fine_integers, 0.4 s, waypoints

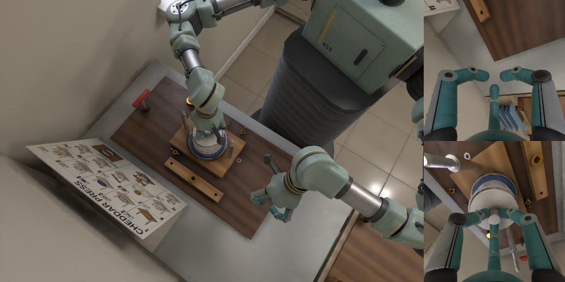R 489 -118 147, 0 -1 -100, 74 -67 1, 19, tips 0 -18 146, 15 9 146, -15 8 147. L 510 178 201, 32 -3 -95, -90 -32 -29, 22, tips 0 19 132, 16 -9 132, -16 -9 132. Base. Camera 705 174 1031, -22 -27 -94, -78 63 0
48885,-11783,14684,28641,12735,6,1853,0,-1757,14619,1486,864,14640,-1494,821,14668,51040,17849,20121,-23845,17273,-4136,2189,0,1919,13228,1643,-932,13213,-1633,-921,13221,0,0,0

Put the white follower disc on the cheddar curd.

48919,-11804,13497,28642,12730,3,410,0,-690,14131,113,149,13947,-93,25,13954,51020,17835,20133,-23842,17271,-4135,2235,0,1933,13219,1669,-943,13229,-1661,-931,13237,-7,0,0
